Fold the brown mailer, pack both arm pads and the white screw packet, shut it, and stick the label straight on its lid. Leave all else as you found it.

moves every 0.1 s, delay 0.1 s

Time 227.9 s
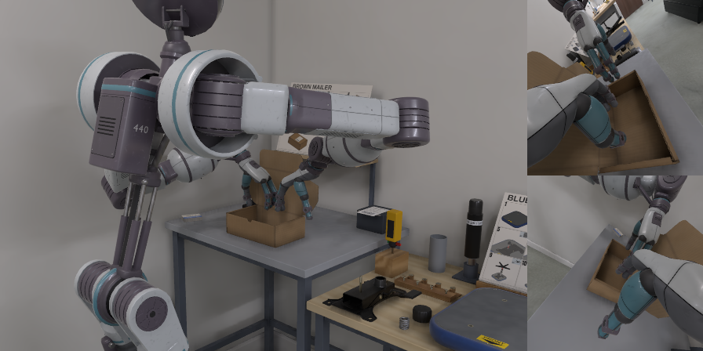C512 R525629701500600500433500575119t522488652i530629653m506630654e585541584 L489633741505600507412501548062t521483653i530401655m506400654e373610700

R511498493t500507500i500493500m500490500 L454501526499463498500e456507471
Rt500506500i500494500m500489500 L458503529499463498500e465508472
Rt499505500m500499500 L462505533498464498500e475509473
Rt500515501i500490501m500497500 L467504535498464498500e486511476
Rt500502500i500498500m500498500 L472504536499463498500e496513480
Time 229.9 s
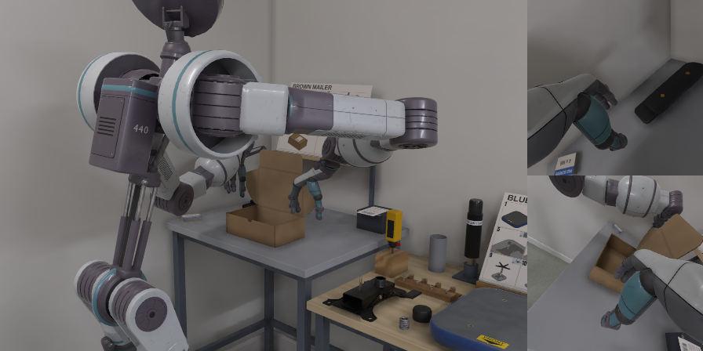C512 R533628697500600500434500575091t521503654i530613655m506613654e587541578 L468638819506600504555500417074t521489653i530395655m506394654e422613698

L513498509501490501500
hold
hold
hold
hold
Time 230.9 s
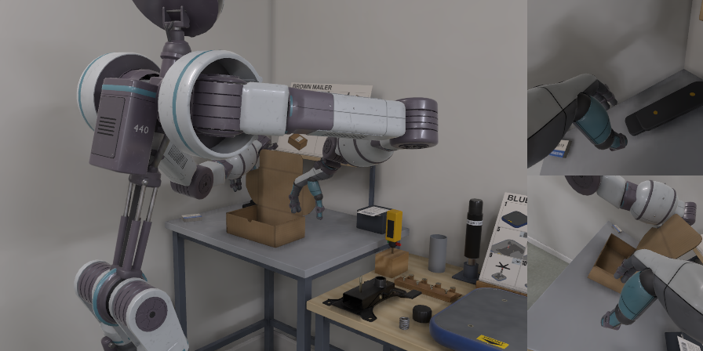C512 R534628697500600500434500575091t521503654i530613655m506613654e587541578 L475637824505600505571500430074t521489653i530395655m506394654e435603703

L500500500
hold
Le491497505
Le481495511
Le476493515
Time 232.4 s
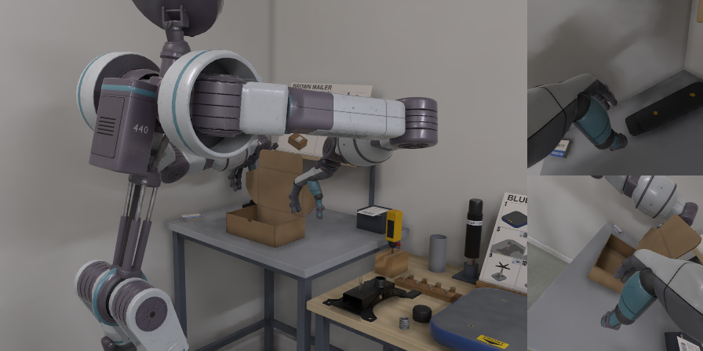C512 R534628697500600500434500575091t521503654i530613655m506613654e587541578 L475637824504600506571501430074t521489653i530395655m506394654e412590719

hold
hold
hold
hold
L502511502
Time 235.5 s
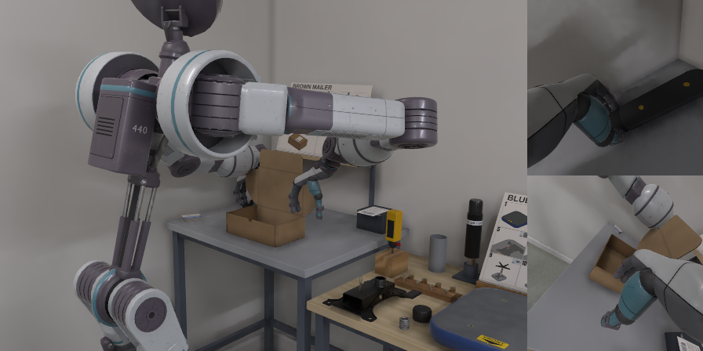C512 R534628696500600500434500575091t521503654i530613655m506613654e587541578 L479654829506600506571500430050t521478653i530408654m506407655e423586719

L467509473t500495499i500504500m500503499
L468508473
L468508474
L470508475i499503500m500501500e456508493
L479508483t500499500i500501500
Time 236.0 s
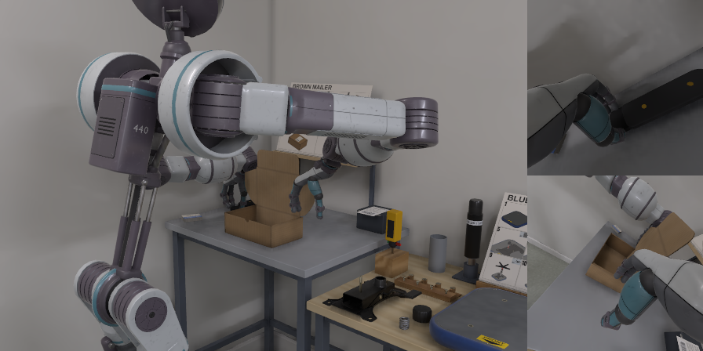C512 R534628696500600500434500575091t521503654i530613655m506613654e587541577 L464654816505600507571501430046t523476653i531410654m506409654e397596716

Lt500500501i500499500m500499500
L498508498t500501500
Li500498500m500498500
Lt500501500i500498500m500498500
Lt500504500i500495500m500496500
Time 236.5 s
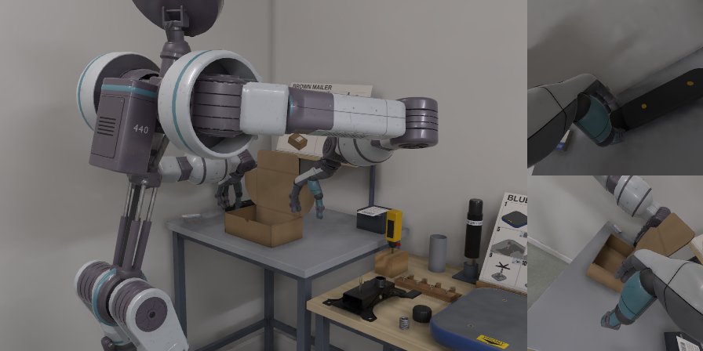C512 R534628696500600500434500575091t521503654i530613655m506613654e587541578 L461654813505600506571501430048t523477653i531409654m506407654e390596715

Lt499508500i499489500m500493500
Lt499513500i499484500m500490500
Lt498514500i499485500m500491500
Lt499506500i500494500
Lt499500500i500500501
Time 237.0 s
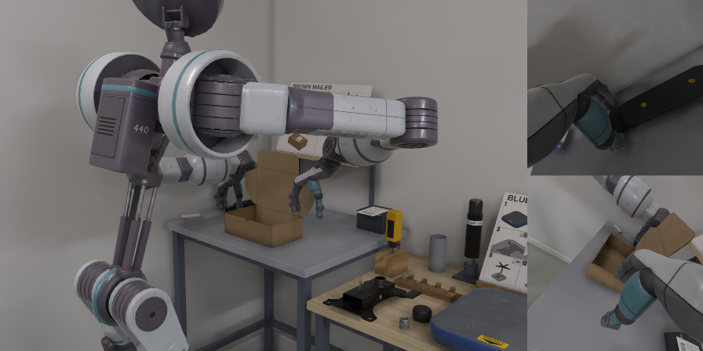C512 R534627697500600500434500575091t521503654i530613655m506613654e587541578 L460656813505600505571500430076t522491653i530392654m505396654e390597714

Lt500497500i500503500
hold
Li500501500
hold
L500499500
L500488500
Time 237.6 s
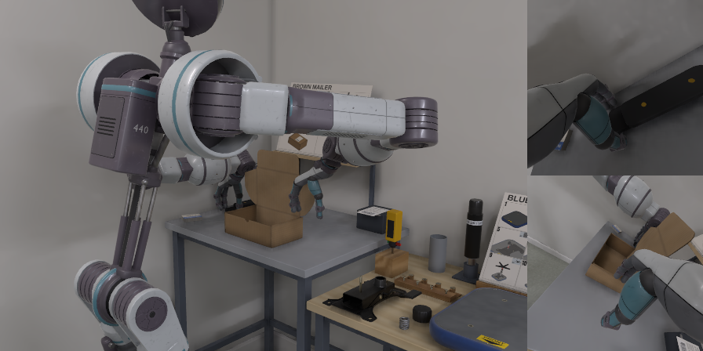C512 R534628697500600500434500575091t521503654i530613655m506613654e587541578 L460656813505600505571500430074t521489653i530394655m505395654e390597714

L500476500
L503471503499500500500
L509473505498500501500
L516476509498500502500
L521479512497500503500
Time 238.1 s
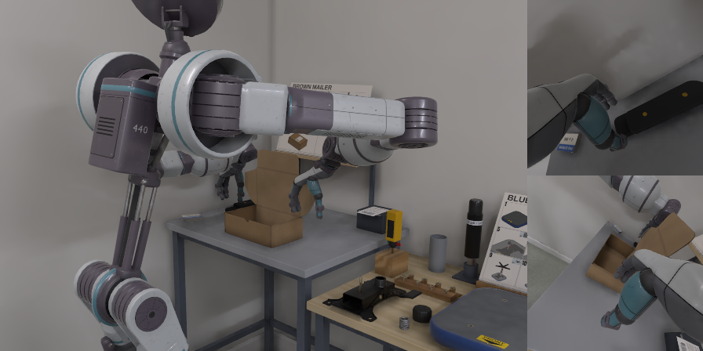C512 R534627697500600500434500575091t521503654i530613655m506613654e587541578 L463643815505600504571500430074t521489653i530394655m505395654e391593717

L523480514497500503500
L521481513498500503500
L512488508499500502500
L504496502
hold
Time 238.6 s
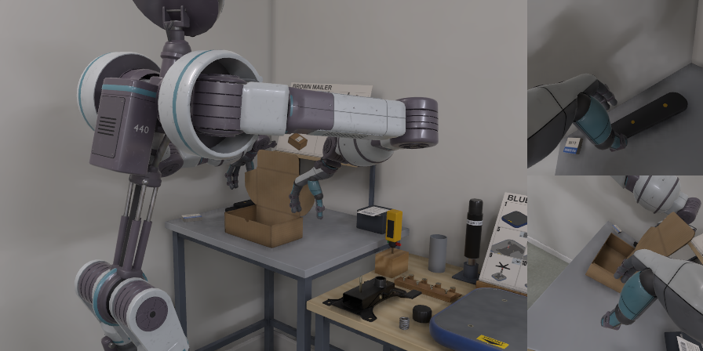C512 R534628697500600500434500575091t521503654i530613655m506613654e587541578 L472634820500600500571500430074t521489653i530394655m505395654e407586721

hold
hold
hold
R500503500 L500503500e499497501
R499503500e496499500 L499504500e501492498
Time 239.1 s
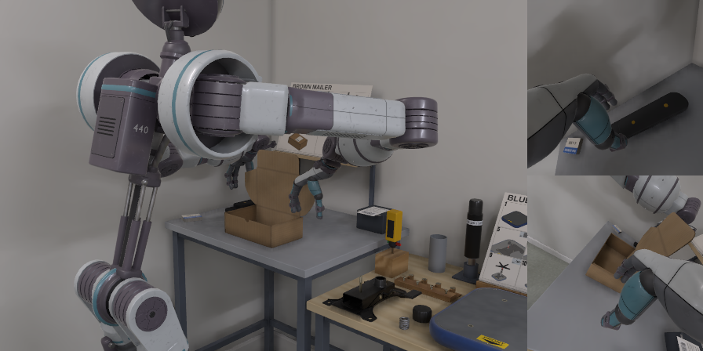C512 R534628697500600500434500575091t521503654i530613655m506613654e587541578 L472634820500600500571500430074t521489653i530394655m505395654e407586721

R499502500e492495500 Le504488495
R499499500e490491500 L500500500e507484492
R499501499e489493500 L500501499e508485492
R500501499e492495499 L501500499e506489494
Le502495497
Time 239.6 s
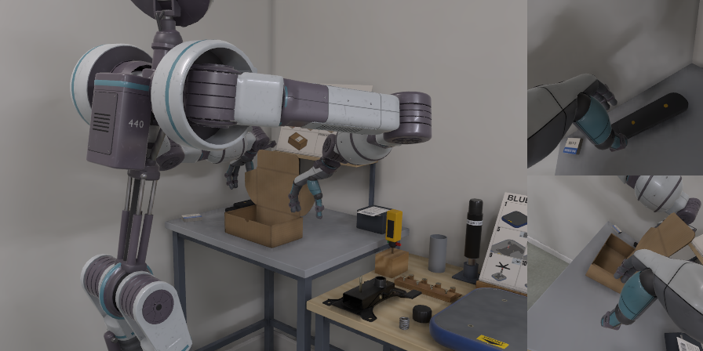C512 R534627697500600500434500575090t521503654i530613655m506613654e583538578 L472634820501600500571500430074t521489653i530394655m505395654e409580719

L499503499
hold
R500498501
hold
L500502500
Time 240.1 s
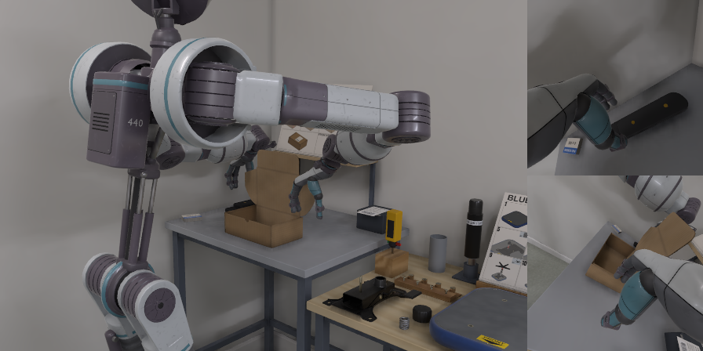C512 R534628697500600500434500575090t521503654i530613655m506613654e582537578 L472634820500600500571500430074t521489653i530394655m505395654e410579718

L503512504501501499500
L506523508502501497500
L508530509502501496500
L508530508503501496500
L508528508502501497500
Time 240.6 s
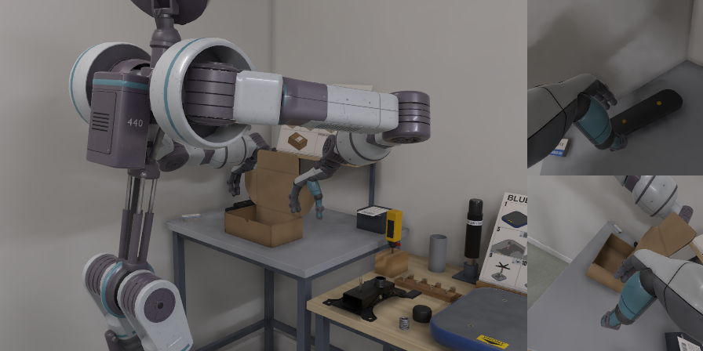C512 R534628697500600500434500575090t521503654i530613655m506613654e582537578 L474644823504600502570498429074t521489653i530394655m505395654e413580717

L507527507
L505517505
hold
hold
Lt500498500i500502500m500501500
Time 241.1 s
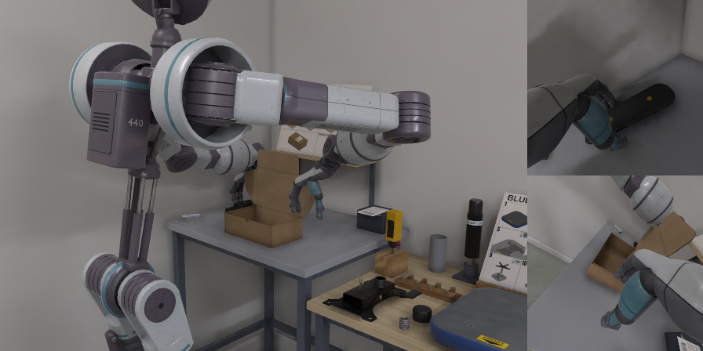C512 R534628697500600500434500575090t521503654i530613655m506613654e582537578 L477653826506600503570498428074t521489653i530395655m505395654e420580715

Lt500494500i500505500m500505500
hold
Lt500495500i500505500m500505500
Lt500496500i500505500m500505500
Lt500496500i500505500
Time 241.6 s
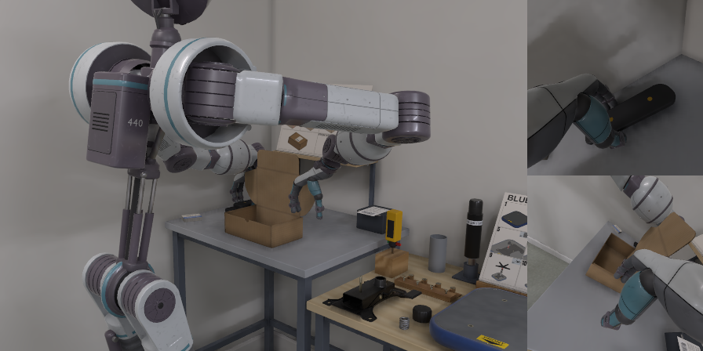C512 R534628697500600500434500575090t521503654i530613655m506613654e582537578 L477653826506600503570498428063t521484653i530400655m506400654e420581715

Lt500496500i500505500m500504500
Lt500496500i500505500m500505500
Lt500501500i500505500
Li500499500m500505500
Lt500495500i500503500m500501500
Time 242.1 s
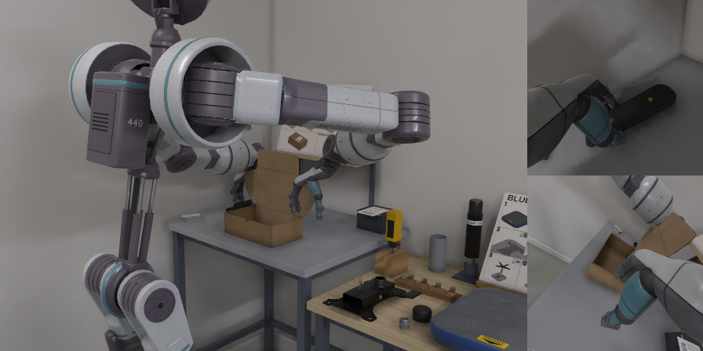C512 R534628697500600500434500575090t521503654i530613655m506613654e582537578 L476653826506600503570498428056t522482653i530406655m505405654e420581715

Lt501481497i500510498m500503499
Lt502470494i500519496m501507498
Lt502468493i500521496m501510498
Lt503468493i499523495m500512498
hold
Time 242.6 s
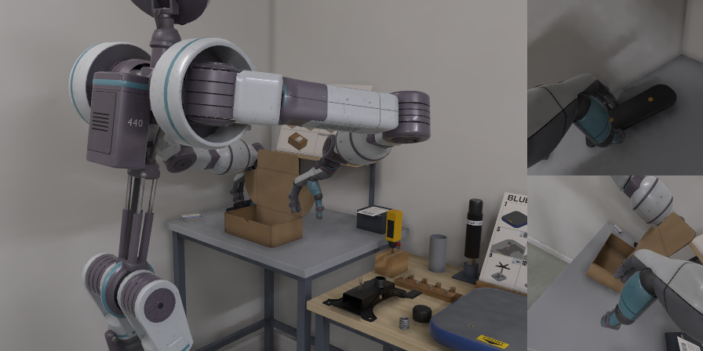C512 R534628697500600500434500575090t521503654i530613655m506613654e582537578 L476653826506600503570498428052t521478653i530406655m506405654e420581715

hold
hold
L498484498
L496468496
L492458494e471496507
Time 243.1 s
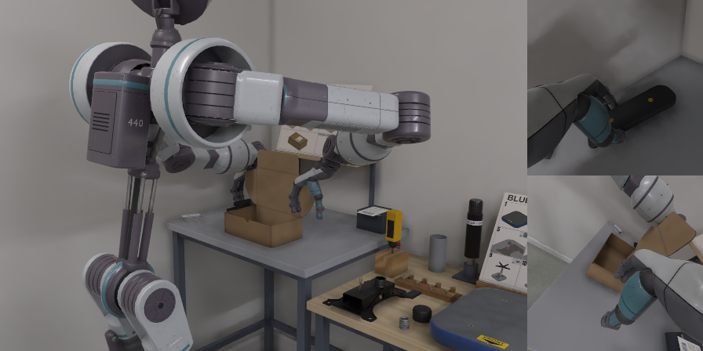C512 R534628697500600500434500575090t521503654i530613655m506613654e582537577 L476649825506600503570498428052t521479653i529407655m505407654e419581715

L491462492
L493476494
L498491498
hold
hold
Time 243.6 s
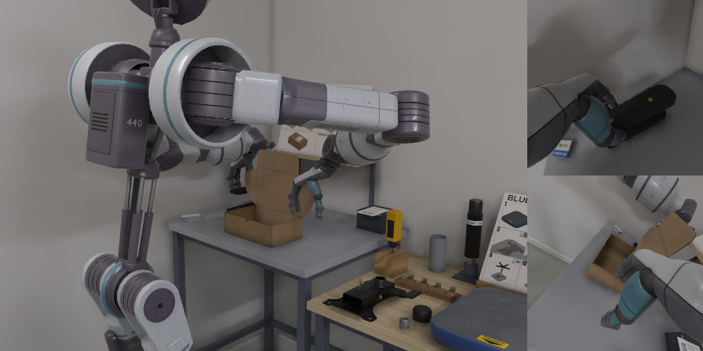C512 R534628696500600500434500575090t521503654i530613655m506613654e582537577 L473637822506600503570498428052t521479653i529407655m505407654e408580717

hold
hold
L499498499
L499498500
hold
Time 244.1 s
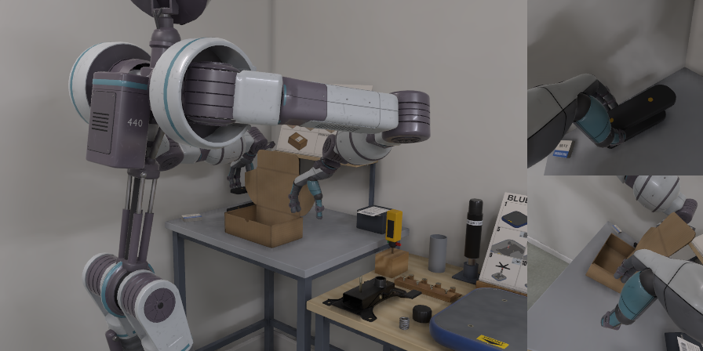C512 R534628697500600500434500575090t521503654i530613655m506613654e582537578 L473636823506600503570498428052t521479653i529407655m505407654e409580718

hold
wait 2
L499499500
R499500502 L498499501 B500498500
R497500504 L496500503 B500495500
R495500505 L495500505 B500492501
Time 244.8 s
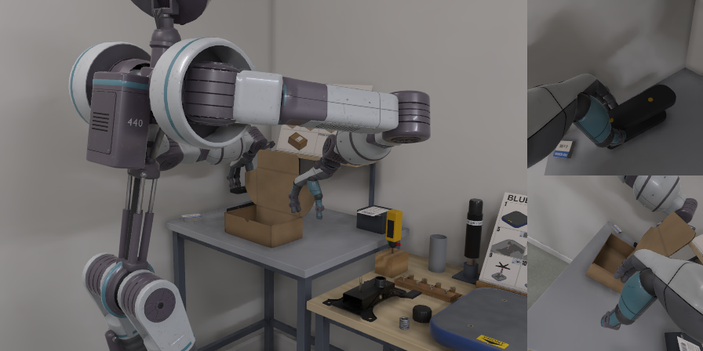C512 R534628697500600500434500575090t521503654i530613655m506613654e582537578 L473636823506600503570498428052t521479653i529407655m505407654e408580717

R494500505 L495499507501500500500 B500490501
R492500507 L494498508 B500488500
R491500509 L492499509 B500486500
R491500510 L491499510 B500485501
R490500510 L491499510 B500485501
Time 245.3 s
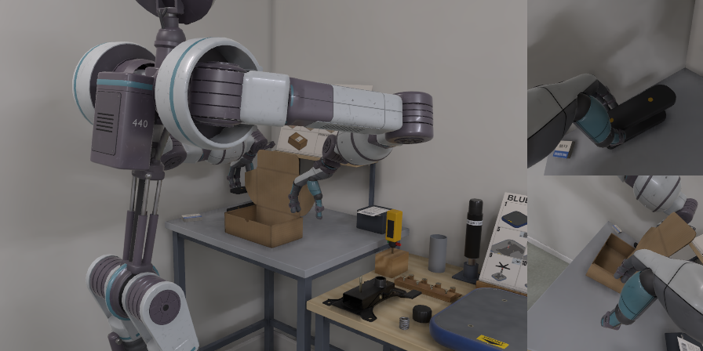C512 R534628697500600499434500575090t521503654i530613655m506613654e584538578 L473636823506600504570498429052t521479653i529407655m505407654e412578714

R490500509e495497511 L491499510 B500485500
R490500509 L491500509 B500486500
R492499508 L492500508 B500487501
R492501507 L493501507 B500489501
R495500506 L494500506 B500491500
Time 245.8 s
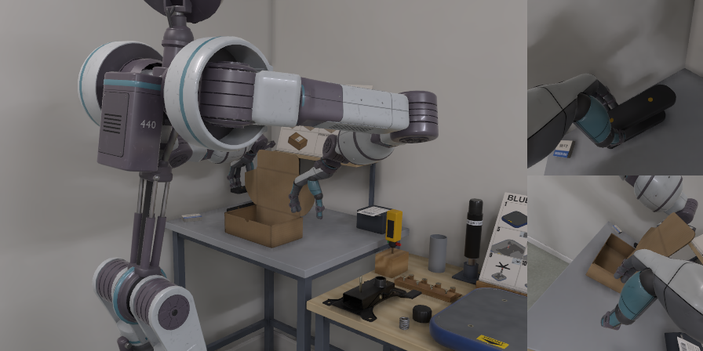C512 R534628696500600499433500574090t521503654i530613655m506613654e587537579 L473636822506600504570498429052t521479653i529407655m505407654e417576710

R496499505 L496499505 B500494500
B500497500
hold
hold
hold
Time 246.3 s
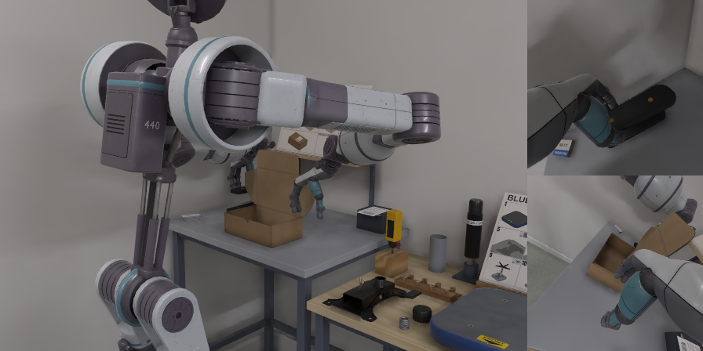C512 R534628696500600500433500574090t521503654i530613655m506613654e588538579 L473636822506600504570499429052t521479653i529407655m505407654e419575708

L500499500
hold
hold
L496498488502509500500
L492497475503517499500
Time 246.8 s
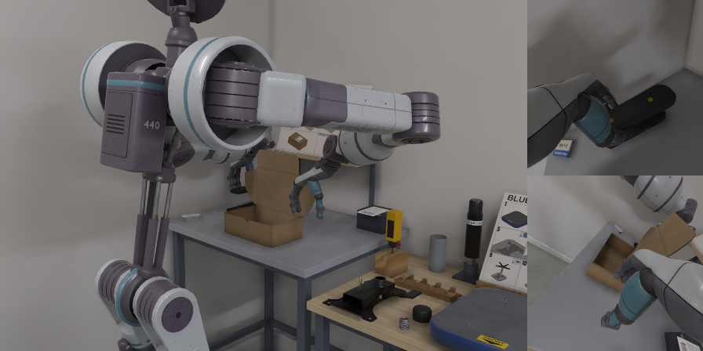C512 R534628696500600500433500574090t521503654i530613655m506613654e588538579 L473636822506600504570499429052t521479653i529407655m505407654e419575708

L487497467504521499500
L478492467502522500500
L466490465500523501500e419495490
L457489467497521502500e419483491
L453489469495518503500e427475491
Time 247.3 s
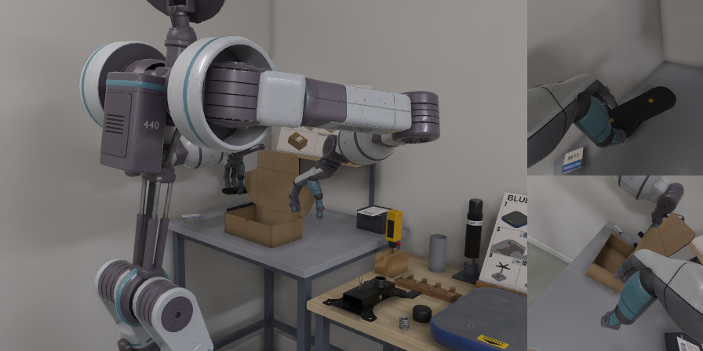C512 R534628696500600500433500574090t521503654i530613655m506613654e588538579 L464633807506600507541504409052t521479653i529407655m505407654e384582703

L453488469494517504500e434469491
L455489466493518505500e438463490
L468491459492521504500e445460490
L485493452493524503500t502467492i500521495m501510497e454460491
L506497449495525501500e469470493
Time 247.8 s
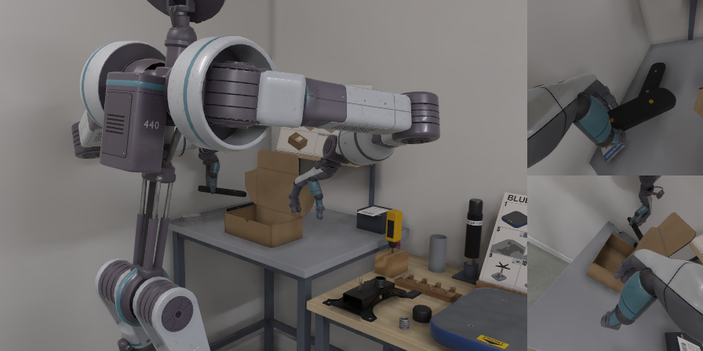C512 R534628696500600500433500574090t521503654i530613655m506613654e588538579 L442628789498600498507498400052t521479653i529407655m505407654e349565698

L524502452496524499500e484484496
L537503457497523497500
L542505460499521496500
L544507462499520496500
L545506464500519495500
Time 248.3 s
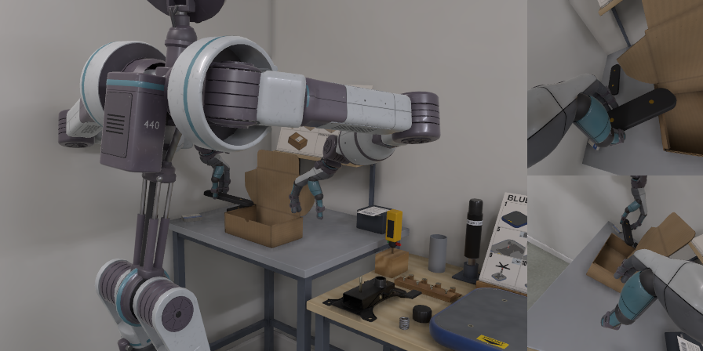C512 R534628696500600500433500574090t521503654i530613655m506613654e588538579 L455629764497600495466494406052t521479653i530407654m506406654e342559695

L547506467500518494500
L548507468500517495500
L549507469501517495500
L548507470501517494500
L534518479500512496500
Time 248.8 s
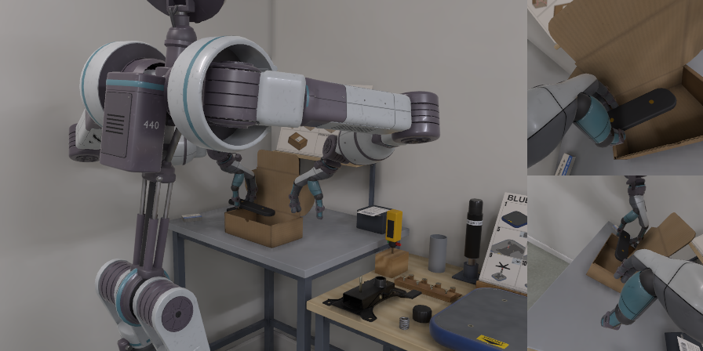C512 R534628696500600500433500574090t521503654i530613655m506613654e588538579 L479633747503600496437499423052t521479653i530407654m506406654e351571695

L516532491500505498500
L503542499500501499500e506516494
L499544501
L499535501
L499523499
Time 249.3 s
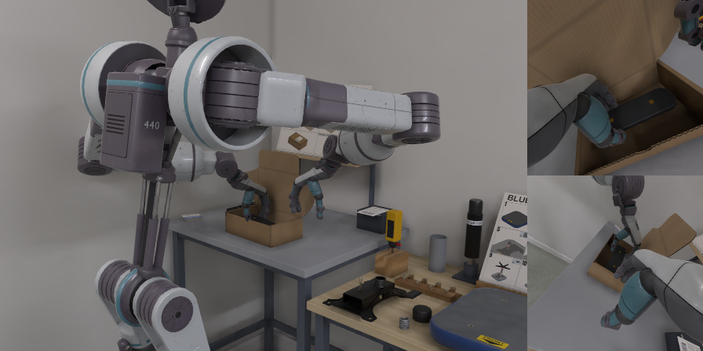C512 R534628696500600500433500574090t521503654i530613655m506613654e588538579 L489649742506600496429501430052t521479653i530407654m506406654e357581693

L500511499
hold
hold
hold
hold
hold
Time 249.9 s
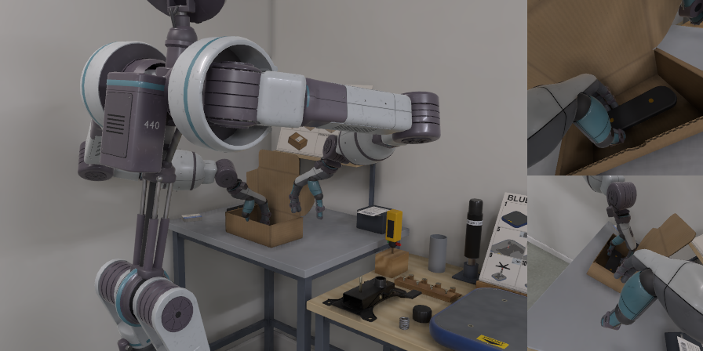C512 R534628696500600500433500574090t521503654i530613655m506613654e588538579 L489656742506600496429502430052t521479653i530407654m506406654e358584692

L500500501
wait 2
L501500501t503470493i500519496m500509497
L502501502t501486498i500508499m500504499
Lt500501500i499500500m500500501
Li500499500m500499500
L500500500i500499500
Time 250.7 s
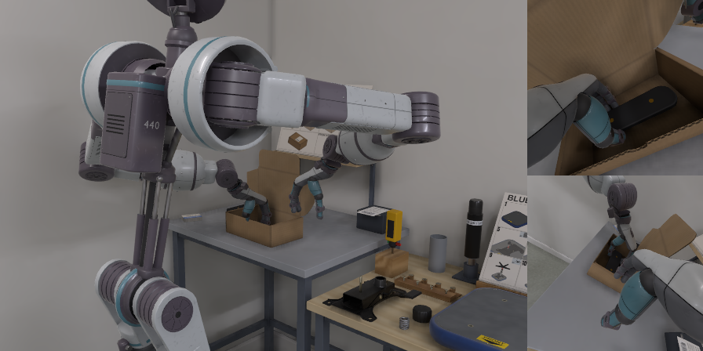C512 R534628696500600500433500574090t521503654i530613655m506613654e588538579 L489656742506600496429502430053t521480653i530407654m506406654e358584692

L500497500t500499500i500499500m500498500
L500480500t500501500i500498500m500497500
L500460501t500503500i500496500m500495500
L500449500t500504500
L496453500499498500500t500502500i500498500
